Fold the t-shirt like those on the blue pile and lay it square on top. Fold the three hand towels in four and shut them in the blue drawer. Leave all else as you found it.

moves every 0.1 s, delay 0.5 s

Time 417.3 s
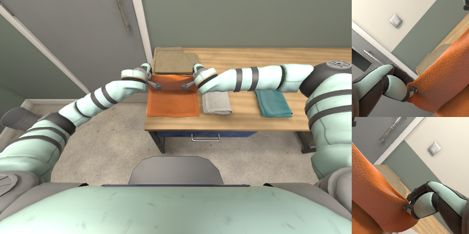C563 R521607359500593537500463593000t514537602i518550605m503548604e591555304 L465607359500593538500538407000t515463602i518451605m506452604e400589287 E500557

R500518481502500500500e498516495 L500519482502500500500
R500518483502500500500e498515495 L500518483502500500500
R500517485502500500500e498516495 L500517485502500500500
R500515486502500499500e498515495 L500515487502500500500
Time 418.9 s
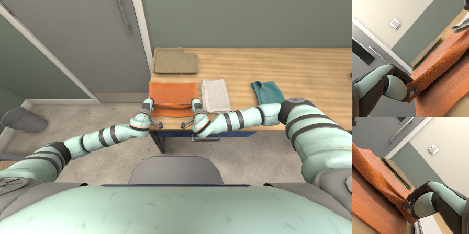C563 R521633336500588548500452588000t513537602i518550605m503548604e591580296 L465633336500588548500548412000t515463602i518451605m506452604e396602266 E500557

R501500497498500500500 L500500497498500500500
R501501495495500501500 L500502495495500500500
R501502495494500501500 L500503494494500500500
R501502495494500500500 L500502494494500501500
hold
R500499498499500500500 L500499499
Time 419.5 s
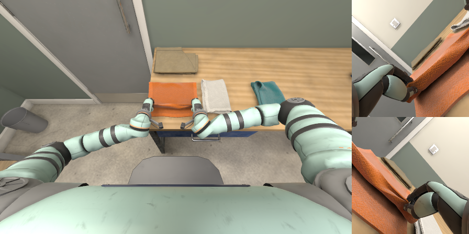C563 R521634336500588547500453588000t513537602i518550605m504548604e591581295 L465633336500588547500547412000t515463602i518451605m506452604e396602266 E500557

L500499499
hold
hold
hold
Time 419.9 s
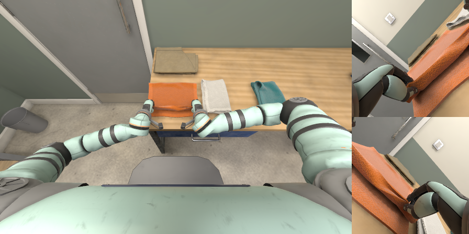C563 R521635334500592540500460592000t513537602i518550605m504548604e592580295 L465635334500592540500540408000t515463602i518451605m506452604e396603266 E500557

R501499499
R501499500
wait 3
Rt504529482i499476488m500490495 Lt503471483i498524488m498511495
Rt502517493i499484494m500494498 Lt501484493i499515494m498507498
Rt500497500i500497499m499502500 Lt499503501i500502499m498499500
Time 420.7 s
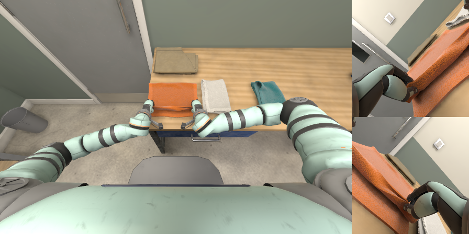C563 R521635334499592539500461592000t513537602i518550605m504548604e592580295 L465635334500592539500539408000t515463602i518451605m506452604e396603265 E500557

Rt499490502i500501500m500504501 Lt498510502i499497500m500496501
Rt499488502i500503500m500506501 L499498500500500499500t498512502i499497500m500494501
Rt499486501i500506500m500508501 Lt498515501i499493500m501491500
Rt500492500i500505500m500505500 L500498499t499508500i500496500m500496500
R500498498t500492500i500507500m500507500 Lt500508500i500493500m500493500
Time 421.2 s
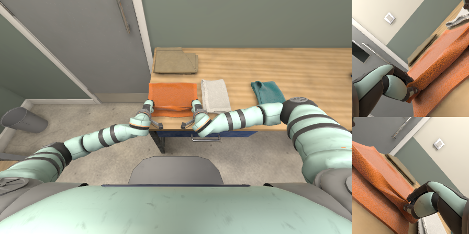C563 R521635334499592539500461592000t513536603i518550606m504548605e592580295 L465635334500592540500540408000t515463603i518451606m503452605e396603265 E500557

R500498498500500499500t500499500i500503500m500502500 Lt500501500i500497500m500498500
Rt500494500i500507500m500507500 Lt500506500i500493500m500493500
Rt500498500i500503500m500503500 L500498499499499500500t500502500i500497500m500497500
Rt500492500i500508500m500509500 Lt500508500i500492500m500492500
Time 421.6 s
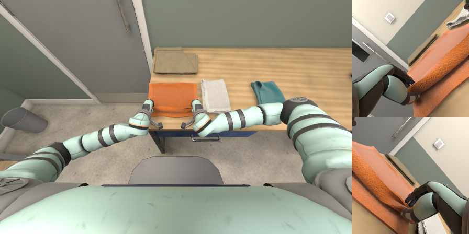C563 R521635334500592539500461592019t512523605i518554605m504555605e592580295 L465635334500592539500539408018t512476605i517446606m503445605e396603265 E500557

Rt500497500i500503500m500503500 L501499499500500500500t500503500i500498500m500497500
R500498499t500493500i500507500m500507500 Lt500507500i500493500m500493500
Rt500494500i500506500m500506500 L500498499t500507500i500494500m500494500
Rm500505500 Li500494500m500494500
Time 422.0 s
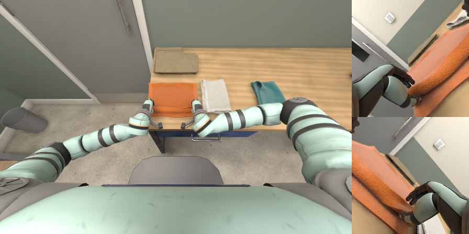C563 R521635334500592539500461592029t512518605i518560606m504560605e592580295 L465635334500592539500539408028t512481605i517440606m503440605e396603265 E500557

hold
hold
hold
hold
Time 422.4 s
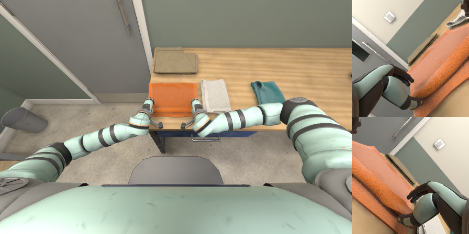C563 R521635334500592539500461592042t512512605i518566606m504567605e592580295 L465635334500592539501539408040t512487605i517434606m503434605e396603265 E500557

hold
hold
hold
hold
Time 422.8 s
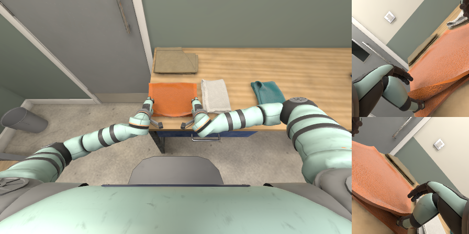C563 R521635334500592539500461592049t512508605i518570606m503570605e592580295 L465635334500592539501539408050t512492605i518430606m503429605e396603265 E500557

hold
R500499495497500500500 L500499496498500500500
R500499491494500500500 L501500491495500500500
R500499488492500500500e502494502 L501499487492500500500
R500499486490499500500e502492503 L500498486490501500500
R500495484489498500500e504491502 L500496485489502500500
R500492484489498500500e506489503 L499493484489502501500
R501487486490495500500 L497488486490505501500
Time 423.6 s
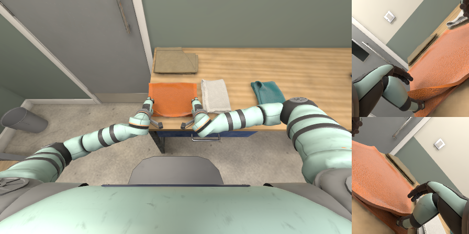C563 R521635333500593537500463593049t512508605i518570606m503570605e592580295 L465635333500593538500538407050t512492605i518430606m503429605e396603265 E500557

R502483488491492500500 L496484488491507501500
R503480492494492499500 L495481490494508500500e486484507
R503478496497491499500 L494479493497509500500
R504477500499491500500 L492478496499509500500
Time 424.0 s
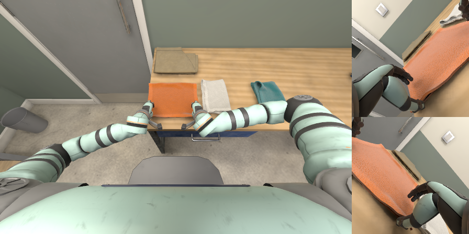C563 R521635327500597524499476597049t512508605i518570606m503570605e593577296 L465635327501597524499524403050t512492605i518430606m503429605e396603264 E500557

R506477503500491500500 L491477499499509500500
R507476507500491500500 L491477501500510500500
R508476510500491500500 L490477502500510500500
R508476511500491500500 L490477503500509500500
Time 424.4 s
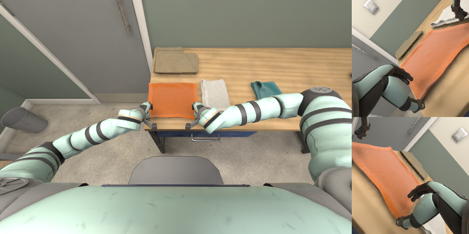C563 R522629321499599511489489599049t512508605i518570606m503570605e597569297 L464629321501599511489511401050t512492605i518430606m503429605e391599266 E500557

R507477512500492500500e511473494 L490478504500508500500
R506481510500493501500 L492482504500507500500
R505486507500495501500 L494487503500505500500
R503492504 L497493501
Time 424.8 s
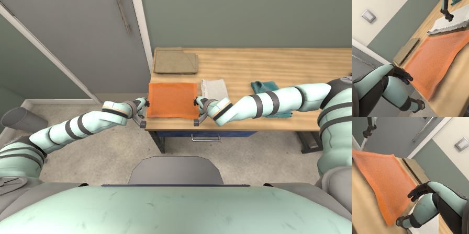C563 R524619323498599510475490596049t512508605i518570606m503570605e603558296 L460620321503599510475510404050t512492605i518430606m503429605e383589267 E500557

hold
R500499499500500500500
hold
hold
